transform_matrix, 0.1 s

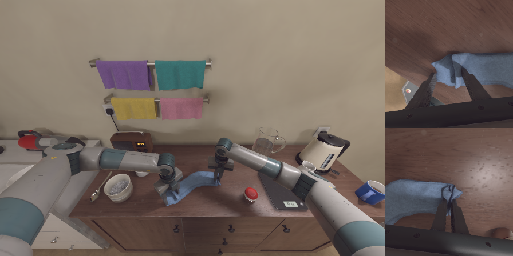R 586 -146 124, 1 1 -100, -14 -99 -1, 11. L 483 107 128, 0 0 -100, 71 -70 0, 65. Base. Head 0 35. Camera 144 0 803, 82 0 -58, 0 -100 0
right matrix: 0.991 -0.136 0.007 0.586 -0.137 -0.991 0.005 -0.146 0.007 -0.006 -1.000 0.124; gripper: 0.011
left matrix: 0.699 0.715 0.000 0.483 0.715 -0.699 0.001 0.107 0.000 -0.001 -1.000 0.128; gripper: 0.065
base: 0.000 0.000 0.000
head: 0.000 0.610

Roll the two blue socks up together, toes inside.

right matrix: 0.991 -0.136 0.006 0.586 -0.136 -0.991 0.006 -0.144 0.005 -0.007 -1.000 0.121; gripper: 0.009
left matrix: 0.700 0.714 0.001 0.483 0.714 -0.700 0.001 0.107 0.001 0.000 -1.000 0.128
head: -0.002 0.610
